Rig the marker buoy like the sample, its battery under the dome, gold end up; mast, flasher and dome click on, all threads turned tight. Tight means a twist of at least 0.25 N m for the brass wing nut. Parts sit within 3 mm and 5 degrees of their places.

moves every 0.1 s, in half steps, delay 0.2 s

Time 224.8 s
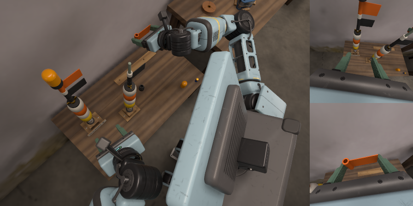C570 R505654378441557557569500572088e603640385 L482640271457571556580500560060e473643184

R495414429e450440470
R493418427e452438467
R491422423e451438460
R488426419500502500500
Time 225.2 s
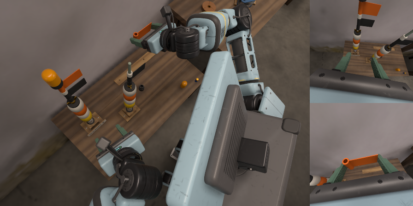C570 R504635363441557556569500572088e593629380 L482640271457571556580501560060e473643184

R484434415
R480446414
R483464429
R486480449
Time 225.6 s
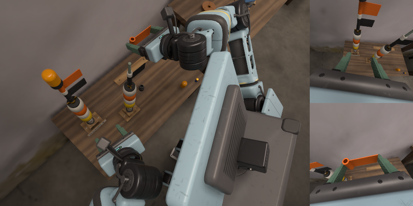C570 R501620345441558557570500572088e581616370 L482640271457571556580501560060e473643184

R490492469
R495496484
R498498494
hold
